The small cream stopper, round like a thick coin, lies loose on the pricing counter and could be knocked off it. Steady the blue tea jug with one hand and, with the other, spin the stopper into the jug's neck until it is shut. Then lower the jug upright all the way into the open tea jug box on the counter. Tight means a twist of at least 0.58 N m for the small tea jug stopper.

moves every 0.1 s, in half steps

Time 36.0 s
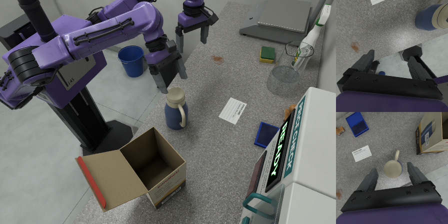C553 R500624370533588466429500430082e405584356 L516619418500600500413500451094e469591482

R512580495
R507550495
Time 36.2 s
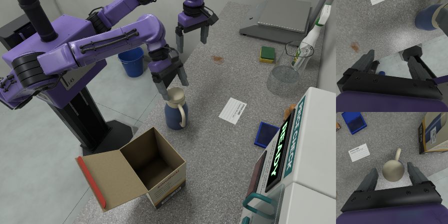C553 R501632370533588467429500429082e406587354 L516619418500600500413500451094e469591482

hold
hold
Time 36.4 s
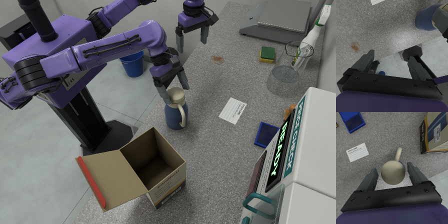C553 R501635370533588467429500429082e407588353 L516619418500600500413500451094e469591482

hold
hold
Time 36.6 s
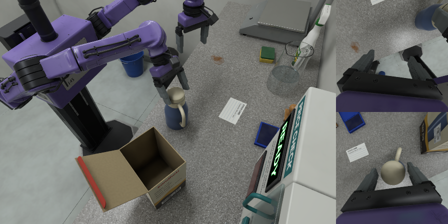C553 R501635370533588467429500429082e407588353 L516619418500600500413500451094e469591482

hold
R500500500500498500460
R500500500500498500460
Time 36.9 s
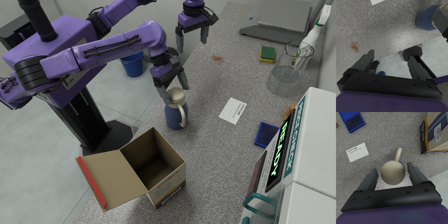C553 R501635370533588467429500429073e407588353 L516619418500600500413500451094e469591482

R499500502500500500460
R499500502500500500490
R499486502500500500490
